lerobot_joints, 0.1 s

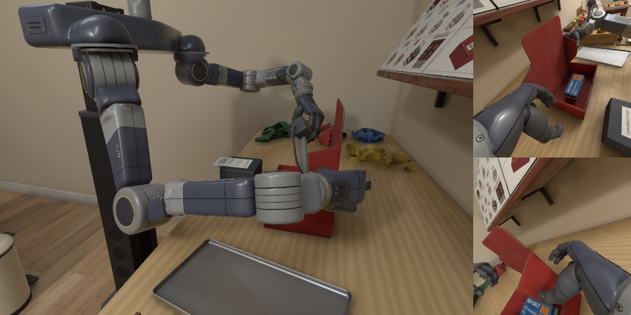R joints 38 38 -24 71 86 -78 9, 577 -173 152, -11 94 -31, 99 12 0, 64, tips 15 2 124, 24 81 125, 5 81 125, -10 41 62, -22 40 57. L joints 54 81 -83 93 104 -62 -2, 487 123 155, -24 -27 -93, -73 68 0, 45, tips 15 -17 124, 24 -77 125, 6 -77 126, -10 -40 66, -21 -39 60. Torso joints 531. Base. Camera 525 -714 378, -27 90 -34, 96 28 -1
{"right_j1.pos": 38.1, "right_j2.pos": 38.1, "right_j3.pos": -24.4, "right_j4.pos": 70.7, "right_j5.pos": 86.5, "right_j6.pos": -77.7, "right_j7.pos": 8.9, "right_grip.pos": 66, "right_thumb_x.pos": 15.1, "right_thumb_y.pos": 2.3, "right_thumb_z.pos": 123.8, "right_index_x.pos": 23.6, "right_index_y.pos": 81.0, "right_index_z.pos": 125.1, "right_middle_x.pos": 5.4, "right_middle_y.pos": 80.6, "right_middle_z.pos": 125.4, "right_ring_x.pos": -9.6, "right_ring_y.pos": 41.5, "right_ring_z.pos": 62.1, "right_little_x.pos": -21.7, "right_little_y.pos": 39.8, "right_little_z.pos": 57.5, "left_j1.pos": 54.3, "left_j2.pos": 80.7, "left_j3.pos": -82.7, "left_j4.pos": 93.0, "left_j5.pos": 103.8, "left_j6.pos": -61.8, "left_j7.pos": -2.4, "left_grip.pos": 47, "left_thumb_x.pos": 15.0, "left_thumb_y.pos": -17.1, "left_thumb_z.pos": 124.3, "left_index_x.pos": 23.8, "left_index_y.pos": -76.6, "left_index_z.pos": 125.1, "left_middle_x.pos": 6.3, "left_middle_y.pos": -77.2, "left_middle_z.pos": 125.6, "left_ring_x.pos": -10.3, "left_ring_y.pos": -40.3, "left_ring_z.pos": 66.1, "left_little_x.pos": -21.5, "left_little_y.pos": -39.4, "left_little_z.pos": 60.1, "t1.pos": 531.1, "forward.pos": 0.0, "left.pos": 0.0, "turn_left.pos": 0.0}

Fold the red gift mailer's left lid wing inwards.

{"right_j1.pos": 40.5, "right_j2.pos": 40.3, "right_j3.pos": -23.3, "right_j4.pos": 66.6, "right_j5.pos": 88.1, "right_j6.pos": -81.2, "right_j7.pos": 5.9, "right_grip.pos": 57, "right_thumb_x.pos": 15.1, "right_thumb_y.pos": 11.3, "right_thumb_z.pos": 124.8, "right_index_x.pos": 23.4, "right_index_y.pos": 80.3, "right_index_z.pos": 125.1, "right_middle_x.pos": 6.4, "right_middle_y.pos": 79.7, "right_middle_z.pos": 125.5, "right_ring_x.pos": -9.6, "right_ring_y.pos": 41.5, "right_ring_z.pos": 63.6, "right_little_x.pos": -21.9, "right_little_y.pos": 40.0, "right_little_z.pos": 58.5, "left_j1.pos": 56.7, "left_j2.pos": 78.6, "left_j3.pos": -80.8, "left_j4.pos": 87.4, "left_j5.pos": 109.6, "left_j6.pos": -64.7, "left_j7.pos": -6.0, "left_grip.pos": 47, "left_thumb_x.pos": 15.2, "left_thumb_y.pos": -16.9, "left_thumb_z.pos": 124.3, "left_index_x.pos": 23.9, "left_index_y.pos": -76.7, "left_index_z.pos": 125.1, "left_middle_x.pos": 6.3, "left_middle_y.pos": -76.8, "left_middle_z.pos": 125.9, "left_ring_x.pos": -10.5, "left_ring_y.pos": -40.5, "left_ring_z.pos": 65.7, "left_little_x.pos": -21.2, "left_little_y.pos": -39.4, "left_little_z.pos": 60.2, "t1.pos": 531.8, "forward.pos": 0.0, "left.pos": 0.0, "turn_left.pos": 0.0}
